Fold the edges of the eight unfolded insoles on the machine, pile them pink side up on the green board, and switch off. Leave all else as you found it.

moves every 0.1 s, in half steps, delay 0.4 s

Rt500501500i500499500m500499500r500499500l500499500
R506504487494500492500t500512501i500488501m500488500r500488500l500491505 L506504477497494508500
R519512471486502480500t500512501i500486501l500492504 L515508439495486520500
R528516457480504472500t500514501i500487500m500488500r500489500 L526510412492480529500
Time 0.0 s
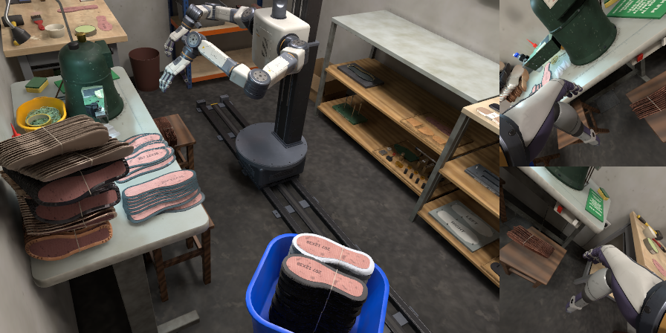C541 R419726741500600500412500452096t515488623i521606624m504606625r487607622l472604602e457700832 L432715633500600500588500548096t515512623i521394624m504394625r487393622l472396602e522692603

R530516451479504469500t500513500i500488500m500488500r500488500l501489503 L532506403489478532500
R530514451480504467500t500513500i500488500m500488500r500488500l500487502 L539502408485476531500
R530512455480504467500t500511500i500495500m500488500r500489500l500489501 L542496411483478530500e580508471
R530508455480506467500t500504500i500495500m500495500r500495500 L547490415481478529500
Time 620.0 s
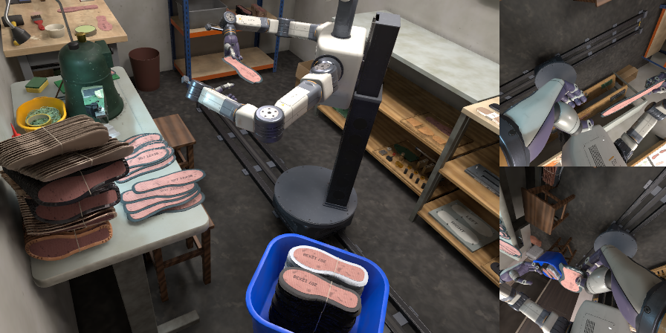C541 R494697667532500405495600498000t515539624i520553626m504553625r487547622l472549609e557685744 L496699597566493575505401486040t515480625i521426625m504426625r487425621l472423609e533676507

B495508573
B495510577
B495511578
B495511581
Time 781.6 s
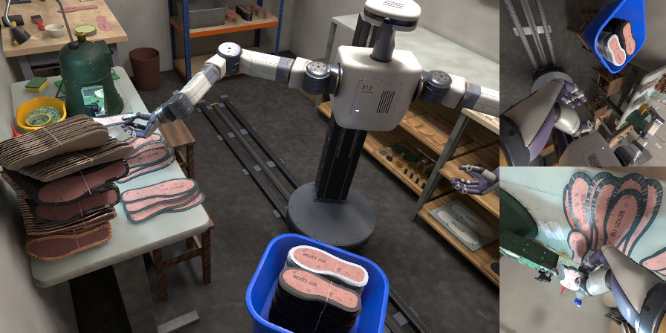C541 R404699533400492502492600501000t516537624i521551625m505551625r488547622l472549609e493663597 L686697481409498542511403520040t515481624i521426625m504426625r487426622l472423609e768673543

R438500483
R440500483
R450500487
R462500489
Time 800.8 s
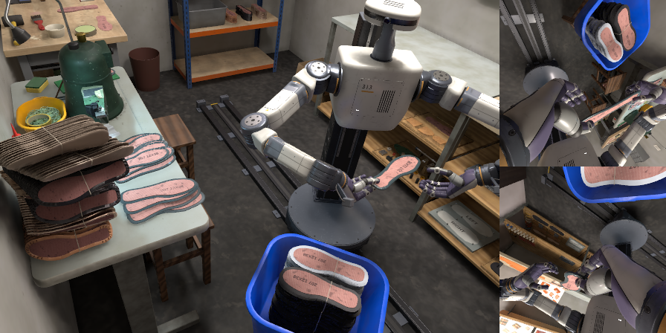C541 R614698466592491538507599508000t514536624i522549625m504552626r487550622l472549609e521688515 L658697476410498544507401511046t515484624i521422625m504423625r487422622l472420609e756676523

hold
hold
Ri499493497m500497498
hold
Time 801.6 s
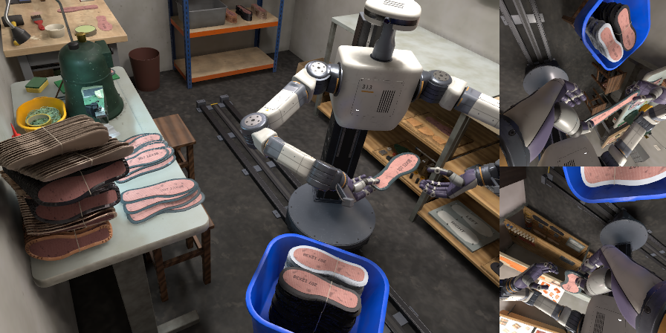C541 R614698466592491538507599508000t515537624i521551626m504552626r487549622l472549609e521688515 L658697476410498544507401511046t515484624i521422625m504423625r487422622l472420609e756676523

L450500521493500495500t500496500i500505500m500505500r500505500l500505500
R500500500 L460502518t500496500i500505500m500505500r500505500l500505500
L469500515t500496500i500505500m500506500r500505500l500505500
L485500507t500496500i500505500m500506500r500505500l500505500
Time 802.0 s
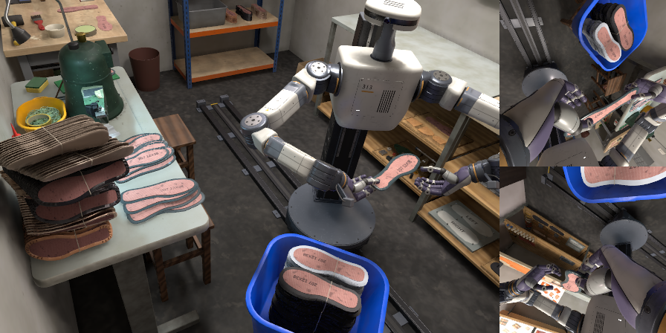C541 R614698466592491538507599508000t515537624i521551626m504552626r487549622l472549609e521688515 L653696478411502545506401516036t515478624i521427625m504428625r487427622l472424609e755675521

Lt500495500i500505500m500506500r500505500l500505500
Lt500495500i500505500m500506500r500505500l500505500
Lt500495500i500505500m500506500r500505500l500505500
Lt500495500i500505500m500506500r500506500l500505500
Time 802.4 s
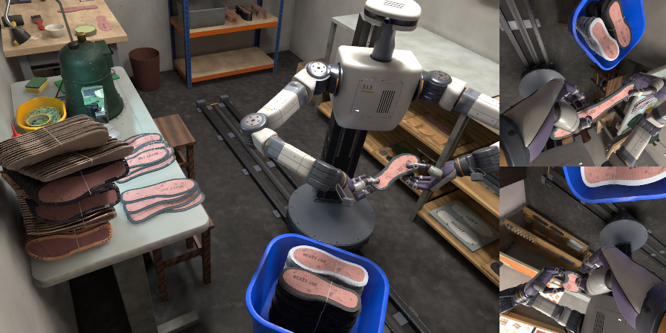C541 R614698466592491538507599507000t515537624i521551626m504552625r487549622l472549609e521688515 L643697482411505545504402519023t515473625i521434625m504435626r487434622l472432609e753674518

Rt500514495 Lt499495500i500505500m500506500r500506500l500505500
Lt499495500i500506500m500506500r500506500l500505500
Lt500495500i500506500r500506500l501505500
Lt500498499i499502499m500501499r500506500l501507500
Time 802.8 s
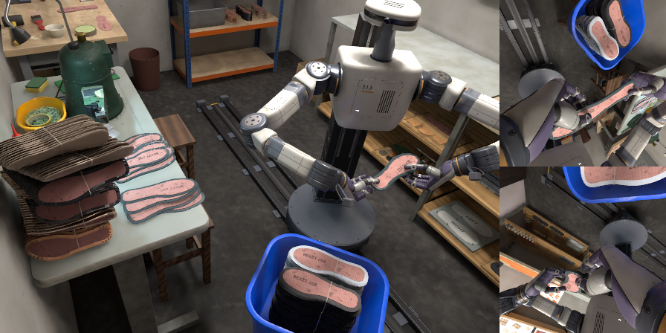C541 R614698466592491538507599508000t515537624i521551626m504552626r487549622l472549609e521688515 L643697482411505545504402519012t516468625i521440626m504442626r487439622l472437609e753674518

Lt501494497i499503498m501501498r501506500l500507500
Lt501489496i499505497m501502498
Lt501487496i500507498m500503499
Lr500502499
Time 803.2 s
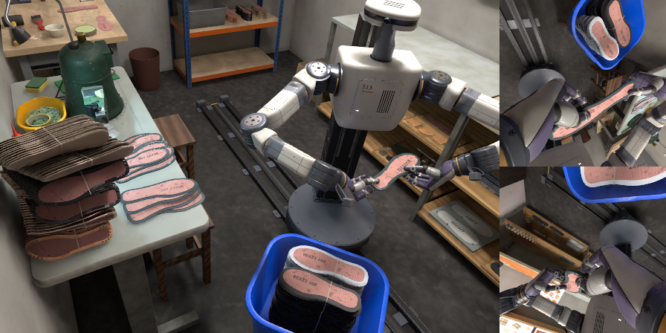C541 R614698466592491538507599508000t514537624i521551626m504552626r487549622l472549609e521688515 L643697482411505545504402519002t515463625i522445626m504448626r487447622l472444609e753674518

Lt501489496
Li499507497
hold
hold
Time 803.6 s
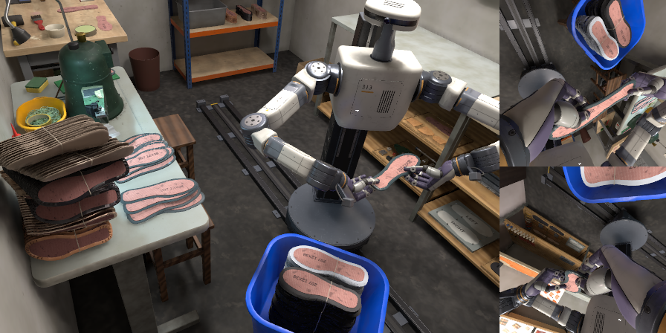C541 R614698466592491538507599508000t514537624i521551626m504552626r487549622l472549609e521688515 L643697482411505545504402519000t515461624i521445626m504448625r488452622l472451609e753674518

hold
hold
Rt500507498i500496499m500499500r500499500
Rt500499500i500499500m500499500r500499500
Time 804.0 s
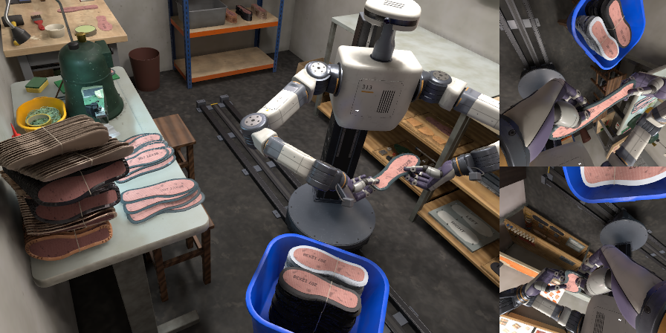C541 R614698466592491538507599508000t514537624i521551626m504552626r487549622l472549609e521688515 L643697482411505545504402519000t515462624i521446625m504449625r487452622l472451609e753674518

Rt500498500i500502500m500502500r500502500l500502500
Rt500496500i500507501m500504500r500503499l499504500
Rt500491500i500513500m500513500r500516499l499514501
Rt501478500i501529498m500518500r500526501l500524501
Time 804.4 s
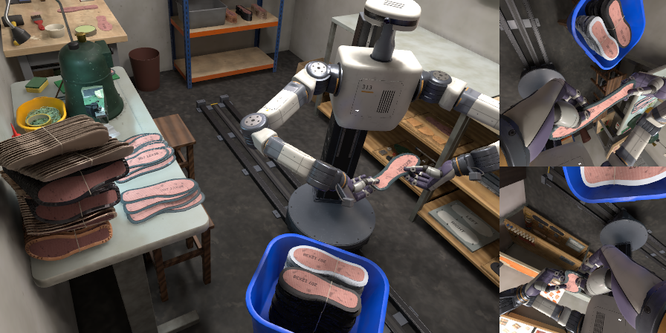C541 R614698466592491538507599508000t514537624i521551626m504552626r487549622l472549609e521688515 L643697482411505545504402519000t515462624i521446625m504449625r487452622l472451609e753674518

Rt501483500i500523498m500520500r500520500l500521500
Rt500491500i500514499r501510500 Lt500489497
Rr501506499l501508499
hold
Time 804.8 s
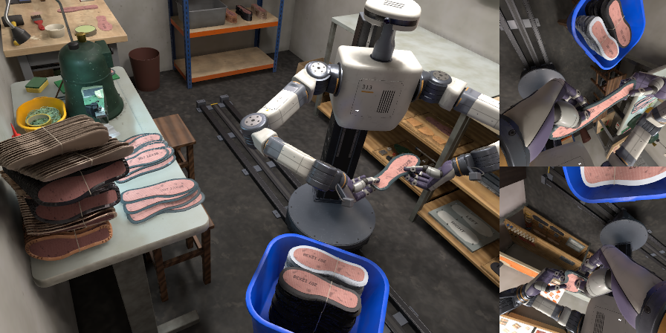C541 R614698466592490538507599508016t514529624i521559627m504561626r486559621l471559610e521688515 L643697482411505545504402519000t515462624i521446625m504449625r487452622l472451609e753674518

hold
Rr500501500
Rl500501500
hold
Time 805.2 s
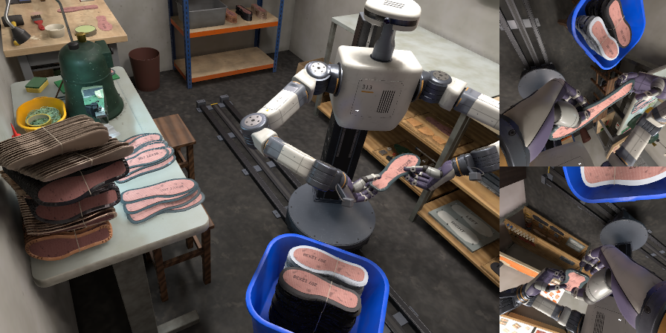C541 R614698466592490538507599508047t515515625i521578625m504577626r487576622l472578609e521688515 L643697482411505545504402519000t515462624i521446625m504449625r487452622l472451609e753674518

R489502496
R469504487
R452504479e492490504
R447506477e490486505
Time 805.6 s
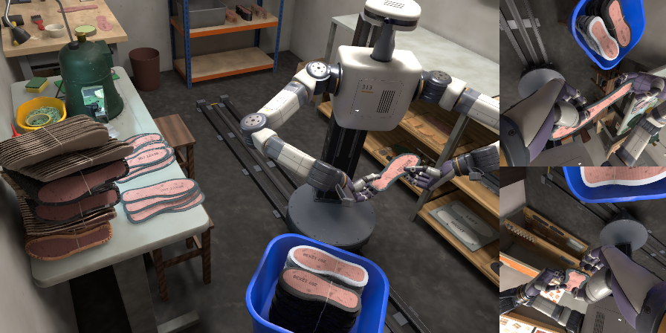C541 R614698466592490538507599508047t515516625i521578625m504577626r487578621l472580609e521688515 L643697482411505545504402519000t515462624i521446625m504449625r487452622l472451609e753674518

R446506479e492492504
R446506479
R457504483
R478502490
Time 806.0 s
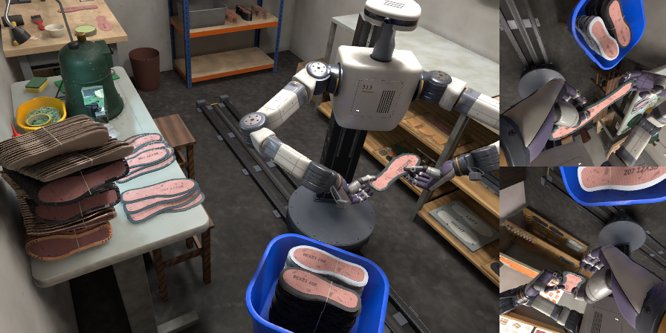C541 R607698463592490538507599508047t515516625i521578625m504577626r487578621l472580609e520686516 L643697482411505545504402519000t515462624i521446625m504449625r487452622l472451609e753674518

Lt499489496r501502499
hold
hold
hold
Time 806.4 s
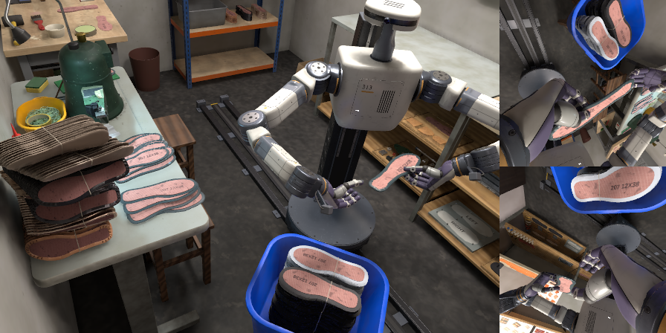C541 R598699460592490538507599508047t515516625i521578625m504577626r487578621l472580609e519686516 L643697482411505545504402519000t515462624i521446625m504449625r487452622l472451609e753674518

hold
hold
hold
hold
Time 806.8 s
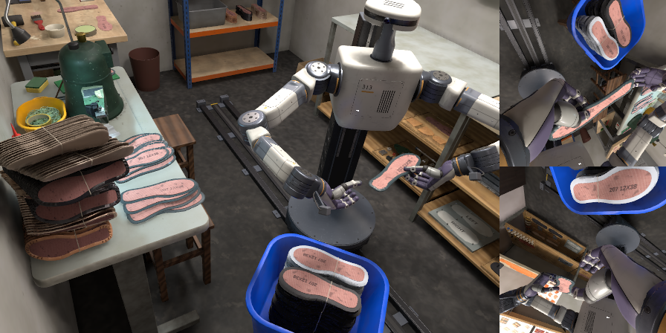C541 R598699460592490538507599508047t515516625i521578625m504577626r487578621l472580609e519686516 L643697482411505545504402519000t515462624i521446625m504449625r488452622l472451609e753674518

hold
R521498514492502497500t500503500i500498500m500497500r500498500l500498500
R541498529487506495500t500506500i500495500m500494500r500495500l500495500
R552498539483508494500 L499500502
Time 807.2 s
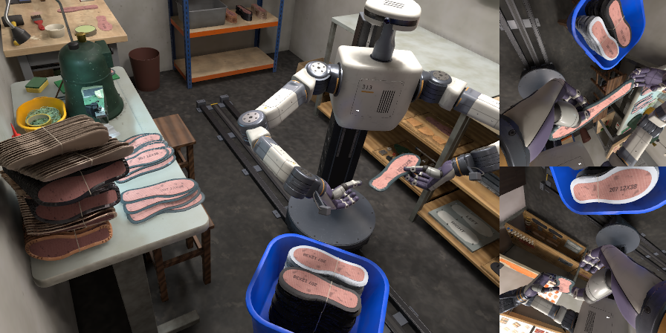C541 R598699460592490538507599508047t515516625i521578625m504577626r487578621l472580609e519686516 L643697482411505545504402519000t515462624i521446625m504449625r488452622l472451609e753674518

R551498537483508494500t500505500i500495500m500494500r500495500l500495500
R545498528487506495500t500505500i500495500m500494500r500495500l500495500
R539498522492504497500t500505500i500495500m500494500r500495500l500495500
R536496517t500505500i500495500m500494500r500495500l500495500
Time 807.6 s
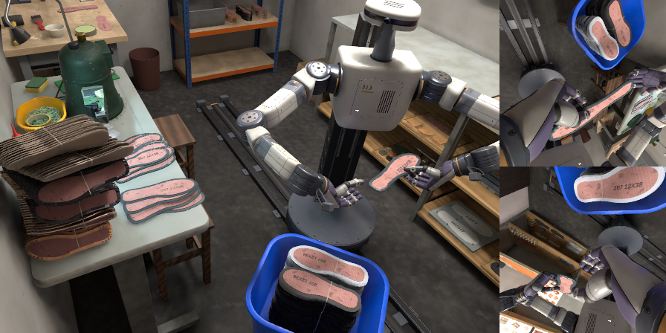C541 R602699462592491537509600503042t515518625i521576625m504575626r487576621l472578609e517687518 L643697482411505545504402519000t515462624i521446625m504449625r488452622l472451609e753674518

R533498514t500505500i500495500m500494500r500495500l500495500
R521498507t500505499i500495500m500494499r500495500l500495500
R508500503t500505499i500495500m500494499r500495500l500495500
Rt500505500i500495500m500494500r500495500l500494500
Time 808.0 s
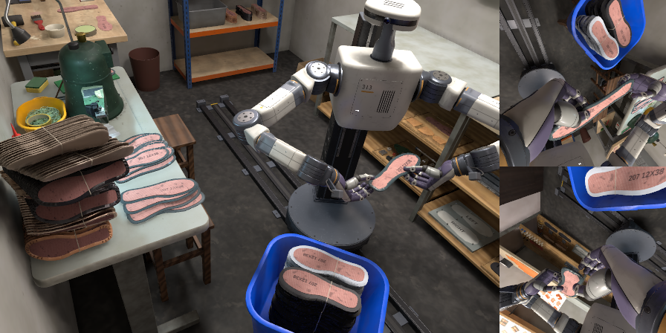C541 R612699469594491534512599493027t515525625i521569625m504566626r487569621l472571609e515689521 L643697482411505545504402519000t515462624i521446625m504449625r488452622l472451609e753674518

Ri500495500m500495500r500495500l500494500
Rt500503500i500495500m500495500r500495500l501494500
Rt500505500i500495500m500495500r500495500l501494500
Rt500505500i500494500m500496500r500495500l500494500
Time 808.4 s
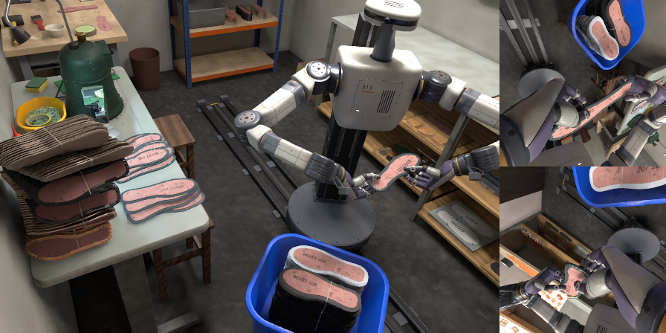C541 R616698470594491534512599493016t515530624i521563625m504559625r487563621l472565609e516689520 L643697482411505545504402519000t515462624i521446625m504449625r488452622l472451609e753674518

Rt500505500i500494500r500495500l500495500
Rt500501499i500498499r500492500l500494500
Rt501506497i499498498m500497498
Rt501512496i499496498m500496498
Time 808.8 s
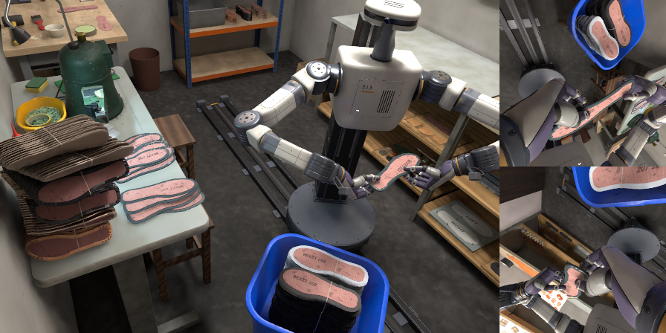C541 R616698470594491534512599493005t515535624i521557626m504553626r487557622l473558609e516689520 L643697482411505545504402519000t515462624i521446625m504449625r488452622l472451609e753674518

Rt501514496i499495498m500496498
Ri500494498
Ri500493498m501494498r500499500l500499500
Rm501494497
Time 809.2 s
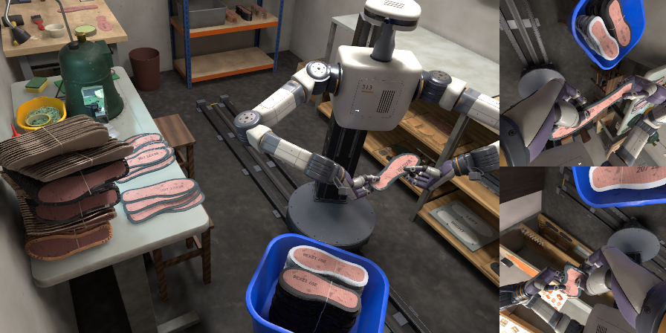C541 R616698470594491534512599493001t515537624i521554625m504552626r487548622l472550610e516689520 L643697482411505545504402519000t515462624i521445625m504449625r488452622l472451609e753674518

Ri499493497
hold
hold
hold
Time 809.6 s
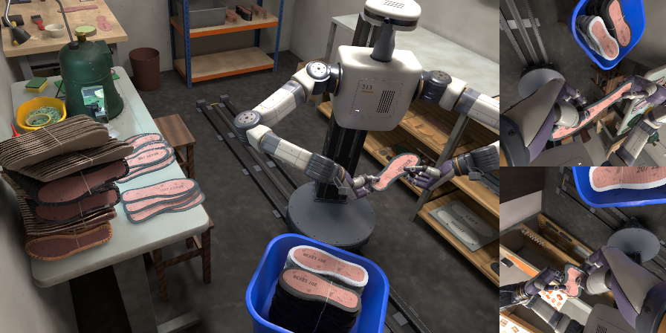C541 R616698470594491534512599493000t515539624i521554625m504552626r487547622l472549609e516689520 L643697482411505545504402519000t515462624i521445625m504449625r488452622l472451609e753674518

Lm501501500
hold
hold
Lt500492497i500505498
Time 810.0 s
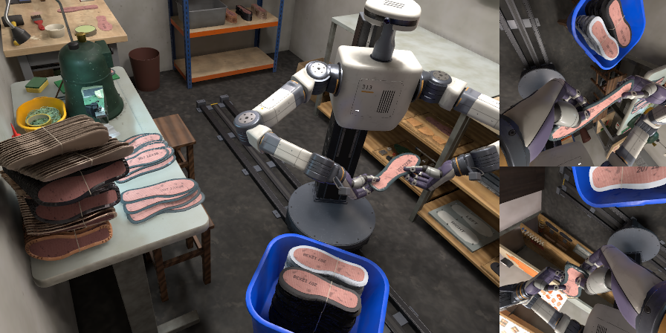C541 R616698470594491534512599493000t515538624i520553625m504552626r487547622l472549609e516689520 L643697482411505545504402519000t515461624i521445625m504449625r488452622l472451609e753674518

Lt500497499i500502499m500501499r500501500
Lt500501500i500499500m500499500r500499500l500499500
Lt500503500i500497500m500496500r500496500l500496500
Lt500505500i500495500m500494500r500498499l500495500
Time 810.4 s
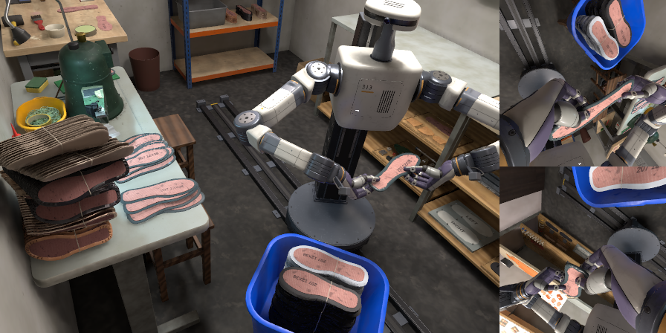C541 R615698470594491534512599493000t515538624i520553625m504552626r487547622l472549609e516689520 L643697482411505545504402519000t515461624i521445625m504448626r488452622l472451609e753674518

Lt500516500i500485500m500484500r500475501l500479500
Lt500516500i500483500m500481500r500478501l499480501
Li500488500r500485500
Lr500493499l501491499
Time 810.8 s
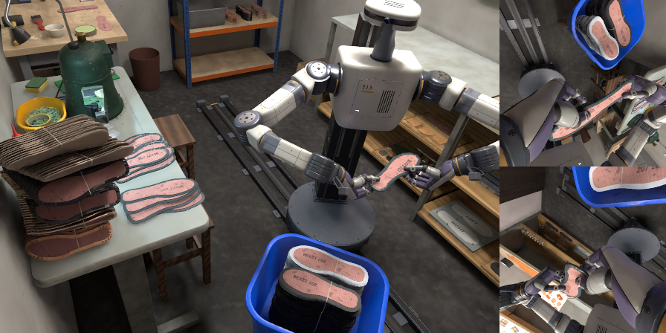C541 R615698470594491534512599493000t515538624i520553625m504551626r487547622l472549609e516689520 L643697482411505545504402519005t515464624i521443625m504446626r488450622l472448609e753674518

Rt500513495i500494498
hold
hold
hold
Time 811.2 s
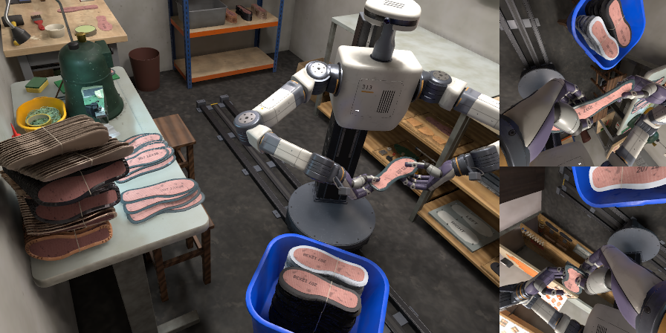C541 R615698470594491534512599493000t515538624i520553625m504551626r487547622l472549609e516689520 L643697482411505545504402519038t515480624i521426626m504427626r488429622l471428610e753674518

hold
L505500498
L525498488
L548498477
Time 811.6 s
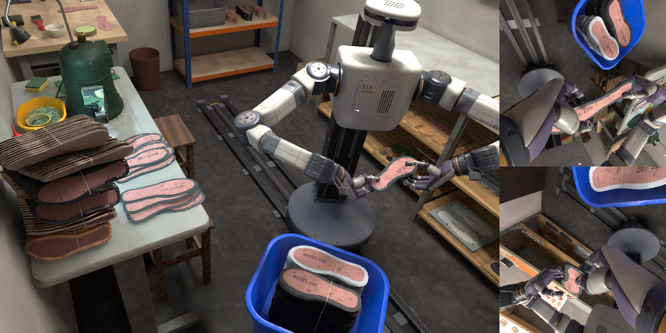C541 R615698470594491534512599493000t515538624i521554625m504551626r487547622l472549609e516689520 L643697482411505545504402519040t515481624i521426626m504426626r488425622l472424609e753674518

L564496474
L571498478
L580498488
L587498501
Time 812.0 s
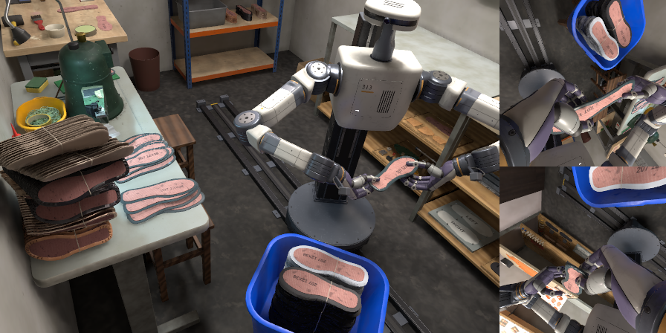C541 R615698470594491534512599493000t515538624i521554625m504551626r487547622l472549609e516689520 L645697481411505545504402519040t515481624i521426626m504426626r488425622l472423609e753674519

L595498512e537488557
L601500520
L604500524
L596500521
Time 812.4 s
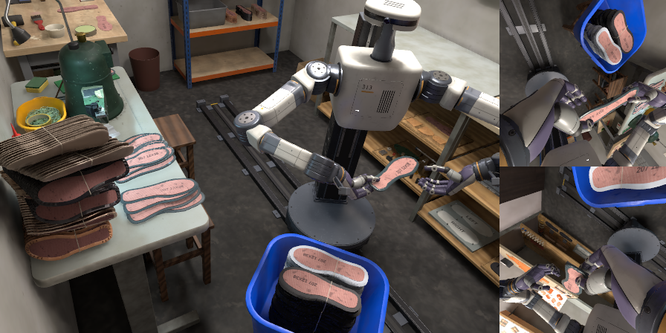C541 R615698470594491534512599493000t515538624i521554625m504551626r487547622l472549609e516689520 L659696477411505545504402519040t515481624i521426626m504426626r488425622l472423609e758674524

L565500514
hold
hold
hold
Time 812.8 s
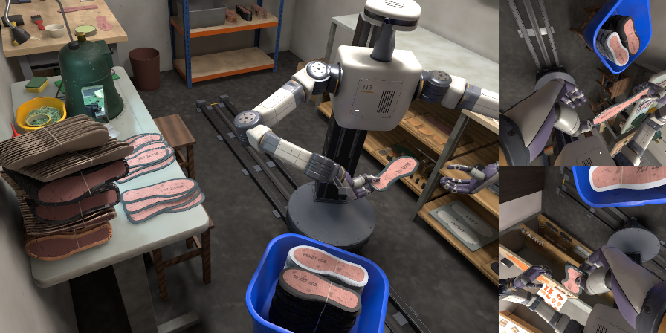C541 R615698470594491534512599493000t515538624i521554625m504551626r487547622l472549609e516689520 L679696480410505544504402519040t515481624i521426626m504426626r488425622l472423609e765672536

hold
hold
R490500499500522500500
R477500494500546500500
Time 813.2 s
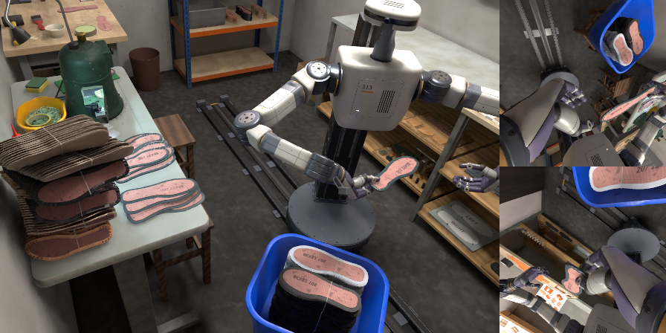C541 R615698470594491534512599493000t515538624i521554625m504551626r487547622l472549609e516689520 L687696482411505545504402519040t515481624i521426626m504426626r488425622l472423609e767672541

R462500493500558500500e440478570
R456498491499558502500
R448500490499558502500
R440500490500558500500
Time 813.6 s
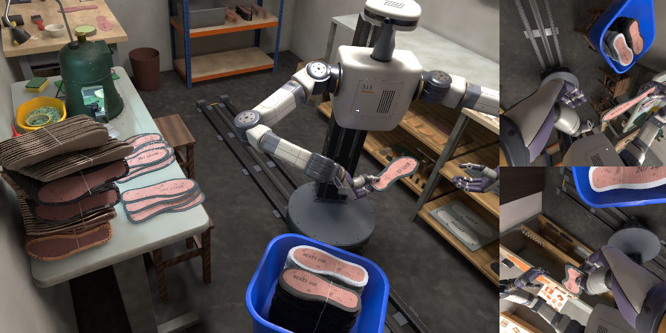C541 R615699469596491525511599492000t515538624i521554625m504551626r487547622l472549609e511689525 L687696482411505545504402519040t515481624i521426626m504426626r488425622l472423609e767672541

R427500490500558500500
R419498491502558501500
R409498494502558501500
R402498496500560500500t499512496i500495498m500494497
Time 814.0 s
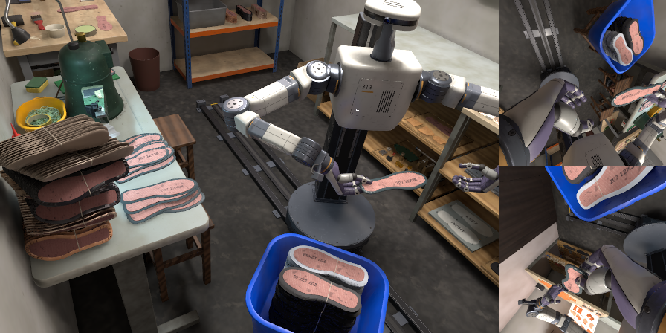C541 R605698466599492485506599488000t515538624i521554625m504551626r487547622l472549609e501683540 L687696482411505545504402519040t515481624i521426626m504426626r488425622l472423609e767672541

R394498499500560500500
R389500504502558501500
R381500507502558501500
R377500512500558500500
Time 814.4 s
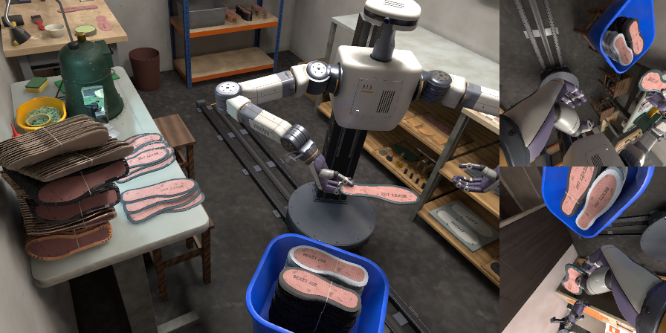C541 R588698462585493447501599487000t515538624i521554625m504551626r487547622l472549609e494676556 L687696482411505545504402519040t515481624i521426626m504426626r488425622l472423609e767672541

R377498519500556500500
R376500522501556498500
R374500528501556498500
R374500532503554499500e504472567
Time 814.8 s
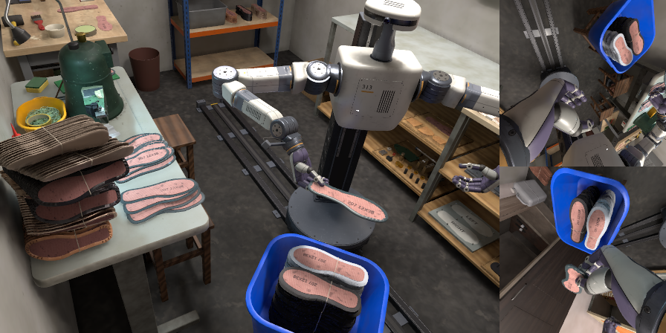C541 R567698462561493421495599488000t515538624i521553625m503551625r487547622l472549609e491671568 L687696482411505545504402519040t515481624i521426626m504426626r488425622l472423609e767672541

R379498538502552501500
R380498541500552500500
R382500546500550500500
R384500548500550500500
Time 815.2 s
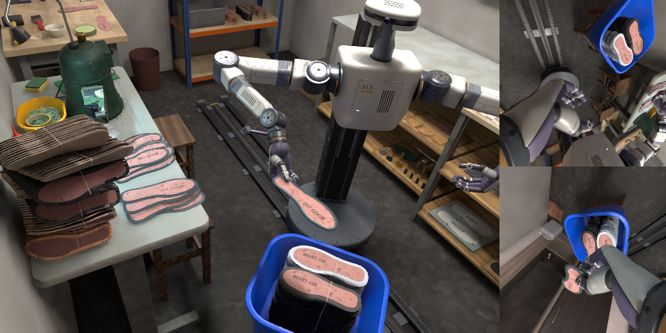C541 R538698467523494403491599491000t515538624i521553625m503551625r487547622l472549609e491662586 L687696482411505545504402519040t515481624i521426626m504426626r488425622l472423609e767671541

R385500555501550498500
R386500560501550498500
R391498564500548500500
R394500567500550500500
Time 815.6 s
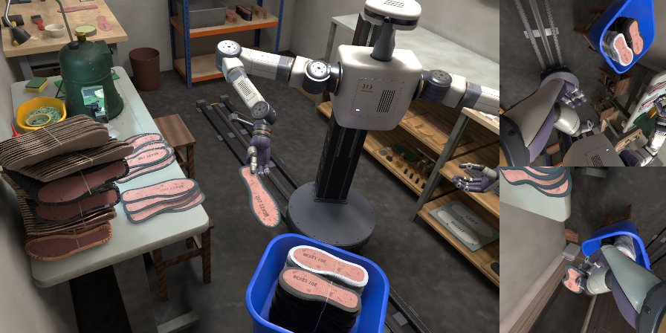C541 R516698474492494400489599495000t515538624i521553625m503551625r487547622l472549609e493659595 L687696482411505545504402519040t515481624i521426626m504426626r488425622l472423609e767671541

R395498571500550500500
R398500575501550498500
R402500580501552498500
R406500582500552500500
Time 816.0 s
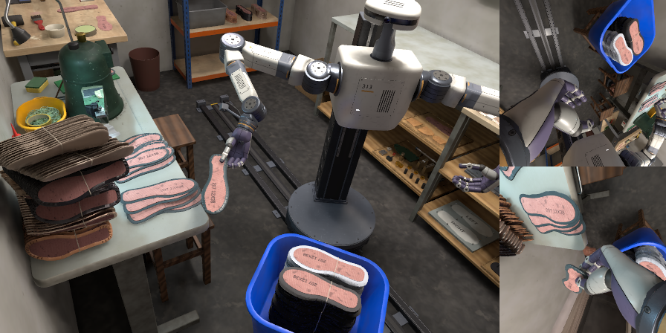C541 R489698488456495410489599500000t515538624i521553625m503551625r487547622l472549609e497655606 L687696482411505545504402519040t515481624i521426626m504426626r488425622l472423609e767671541

R408498587502554501500
R412500590500554500500
R417500594501556498500e506502508
R422500596501558498500e502506505
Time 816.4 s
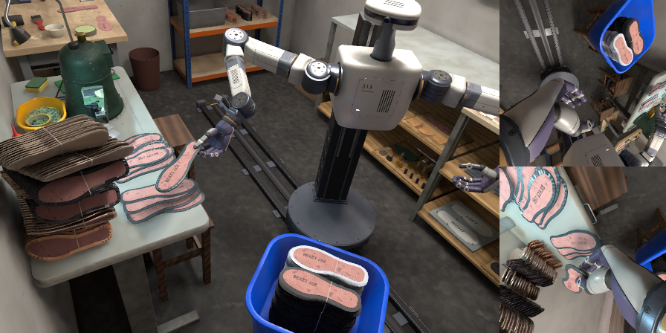C541 R467698504428495431490599504000t515538624i521553625m503551625r487547622l472549609e499653611 L687696482411505545504402519040t515481624i521426626m504426626r488425622l472423609e767671541

R429498594500558500500
R433498589500558500500
R431500563500548500500
R422500530500536500500
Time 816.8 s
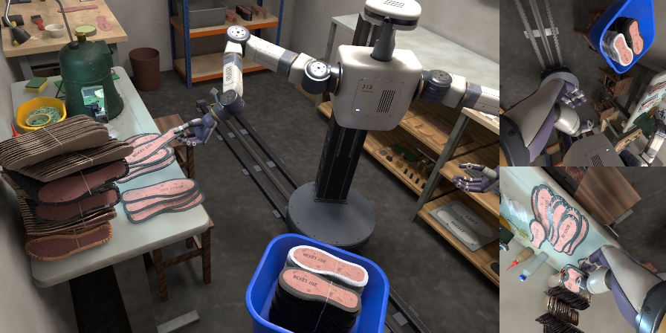C541 R451698521409496458492599507000t515538624i521553625m503551625r487547622l472549609e500653613 L687696482411505545504402519040t515481624i521426626m504426626r488425622l472423609e767671541

R403502487500520500500
R397502460
R430500463
R472498482500500500500
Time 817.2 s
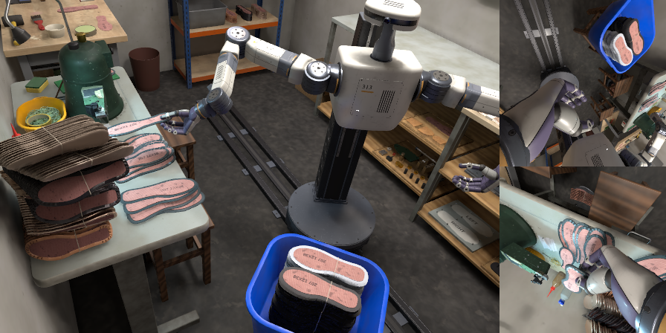C541 R437698539400496494496599509000t515538624i521553625m503551626r487547622l472549609e500653612 L687696482411505545504402519040t515481624i521426626m504426626r488425622l472423609e767672541

hold
hold
hold
hold
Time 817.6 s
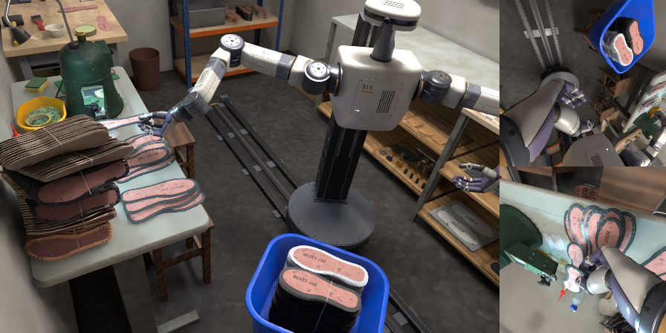C541 R418698535400497504497599510000t515538624i521553625m503551625r487547622l472549609e495657600 L687696482411505545504402519040t515481624i521426626m504426626r488425622l472423609e767672541

hold
hold
hold
Rt499513495i499496499m501493496
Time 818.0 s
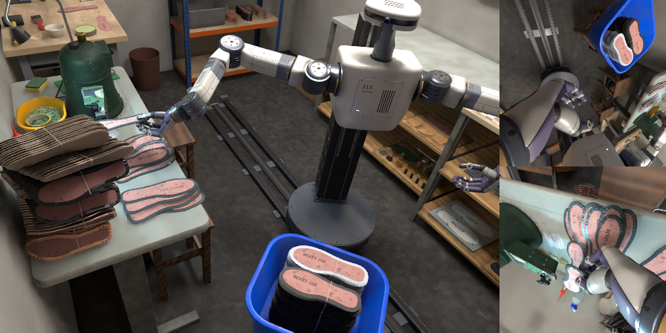C541 R418698535400497504497599510000t515538624i521553625m503551625r487547622l472549609e495657600 L687696482411505545504402519040t515481624i521426626m504426626r488425622l472423609e767672541

hold
R496500499
R475502498501500504500
R451504494502500507500
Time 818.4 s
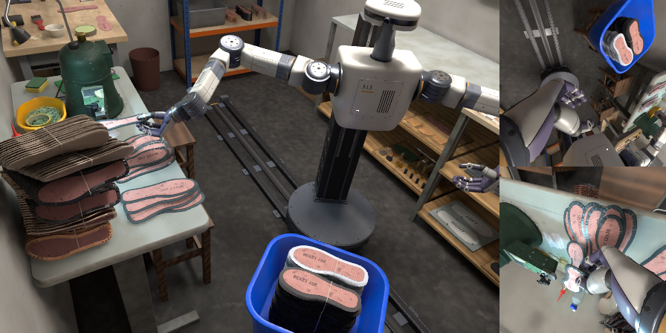C541 R418698535400497504497599510000t515538624i521553625m503551625r487547622l472549609e495657600 L687696482411505545504402519040t515481624i521426626m504426626r488425622l472423609e767672541

R438504491502500507500
R436504490502498507500
R438502491502498507500
R439502493503500510500
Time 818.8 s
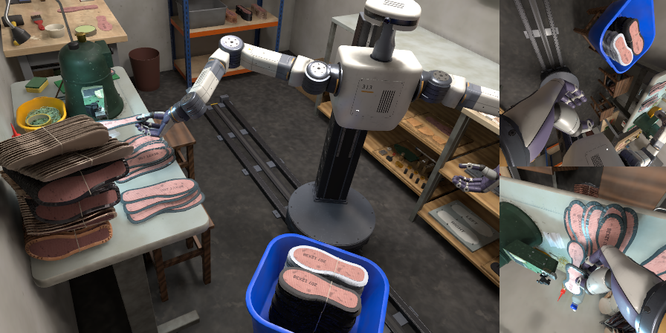C541 R415698535400495504495599510000t515538624i521554626m504551625r487547622l472549609e494658598 L687696482411505545504402519040t515481624i521426626m504426626r488425622l472423609e767672541

R438502491503500510500
R438504491502500507500
R436502488501500504500
R437500487
